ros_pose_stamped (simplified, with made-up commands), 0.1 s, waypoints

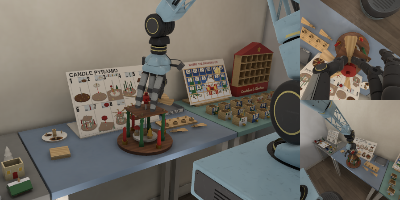R 657 -20 213, 9 -5 -99, -49 87 -9, 6, tips 0 -18 175, 30 94 177, 0 12 177, -30 95 177. Camera -199 604 534, 78 -54 -30, -56 -83 3
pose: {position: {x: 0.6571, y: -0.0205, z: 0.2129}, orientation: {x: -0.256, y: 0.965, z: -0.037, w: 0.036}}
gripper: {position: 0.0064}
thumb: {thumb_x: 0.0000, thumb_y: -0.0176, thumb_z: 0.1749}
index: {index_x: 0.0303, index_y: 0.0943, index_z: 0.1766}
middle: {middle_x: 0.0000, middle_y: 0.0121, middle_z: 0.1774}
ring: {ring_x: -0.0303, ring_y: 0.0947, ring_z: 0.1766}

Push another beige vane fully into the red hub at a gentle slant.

pose: {position: {x: 0.6663, y: -0.0173, z: 0.2123}, orientation: {x: -0.256, y: 0.965, z: -0.032, w: 0.039}}
gripper: {position: 0.0000}
thumb: {thumb_x: 0.0000, thumb_y: -0.0061, thumb_z: 0.1705}
index: {index_x: 0.0303, index_y: 0.0942, index_z: 0.1766}
middle: {middle_x: 0.0000, middle_y: -0.0057, middle_z: 0.1692}
ring: {ring_x: -0.0303, ring_y: 0.0943, ring_z: 0.1768}
